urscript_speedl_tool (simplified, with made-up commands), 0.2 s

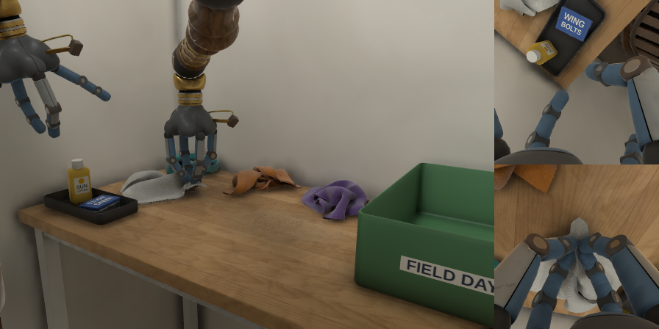R -138 285 1006, 0 100 0, -88 -1 -48, 6, tips 0 -12 179, 13 4 179, 2 13 178, -15 0 180. L -410 132 834, 14 97 22, 75 4 -66, 41, tips 0 30 179, 146 0 158, 0 -30 179, -144 0 160. Base. Camera 339, 0 25 97, 100 0 0

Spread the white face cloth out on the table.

right: speedl(in_tool([0.032, -0.009, 0.001, 0.00, 0.01, 0.07]), a=5)
right: rq_move(255)
right: set_thumb([0.000, 0.000, 0.000])
right: set_index([0.000, 0.000, 0.000])
right: set_middle([0.000, 0.000, 0.000])
right: set_ring([0.000, 0.000, 0.000])
left: speedl(in_tool([0.000, 0.000, 0.000, 0.00, 0.00, 0.00]), a=5)
left: rq_move(202)
left: set_thumb([0.000, 0.000, 0.000])
left: set_index([0.000, 0.000, 0.000])
left: set_middle([0.000, 0.000, 0.000])
left: set_ring([0.000, 0.000, 0.000])
set_base([0.000, 0.000, 0.00])
